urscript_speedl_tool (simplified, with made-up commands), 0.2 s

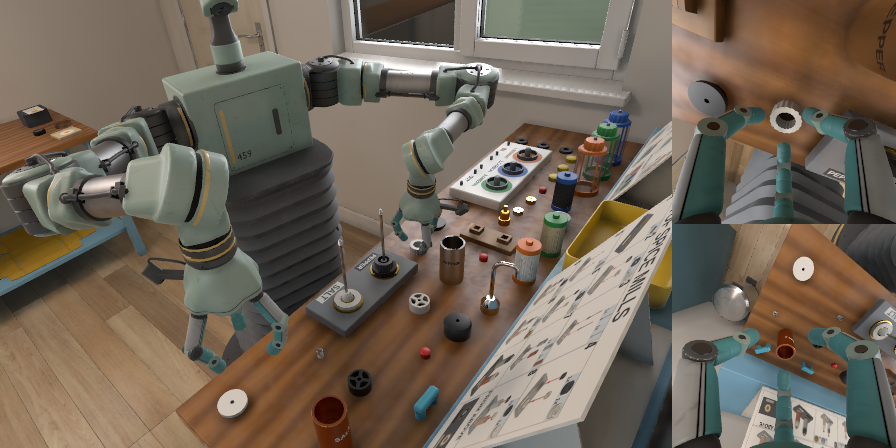R -174 445 397, 0 100 0, 66 0 75, 64, tips 0 -40 146, 34 20 147, -34 20 147. L 123 644 851, -2 98 17, 15 17 -97, 50, tips 0 33 147, 28 -16 147, -28 -17 147. Base. Camera 680, -6 56 82, 99 11 0

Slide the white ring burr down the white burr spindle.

right: speedl(in_tool([0.000, 0.000, 0.000, 0.00, 0.00, 0.00]), a=5)
right: rq_move(140)
right: set_thumb([0.000, 0.000, 0.000])
right: set_index([0.000, 0.000, 0.000])
right: set_middle([0.000, 0.000, 0.000])
left: speedl(in_tool([-0.002, 0.006, 0.044, 0.00, 0.00, 0.00]), a=5)
left: rq_move(165)
left: set_thumb([0.000, 0.000, 0.000])
left: set_index([0.000, 0.000, 0.000])
left: set_middle([0.000, 0.000, 0.000])
set_base([0.000, 0.000, 0.00])
